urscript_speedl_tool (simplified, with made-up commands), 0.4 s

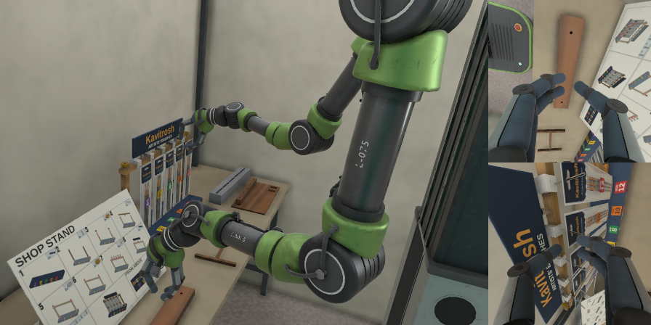R -180 447 1344, -59 79 19, 75 62 -25, 22, tips 0 -20 145, 12 19 147, -12 19 147. L -141 631 733, -10 99 3, -98 -10 20, 13, tips 0 16 145, 12 -14 147, -12 -14 147. Base. Camera 794, 4 36 93, 99 -10 0

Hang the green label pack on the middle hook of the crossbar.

right: speedl(in_tool([0.014, 0.001, 0.001, 0.01, 0.00, 0.00]), a=5)
right: rq_move(211)
right: set_thumb([0.000, 0.000, 0.000])
right: set_index([0.000, 0.000, 0.000])
right: set_middle([0.000, 0.000, 0.000])
left: speedl(in_tool([-0.001, 0.000, 0.000, 0.00, 0.00, 0.00]), a=5)
left: rq_move(228)
left: set_thumb([0.000, 0.000, 0.000])
left: set_index([0.000, 0.000, 0.000])
left: set_middle([0.000, 0.000, 0.000])
set_base([0.000, 0.000, 0.000])
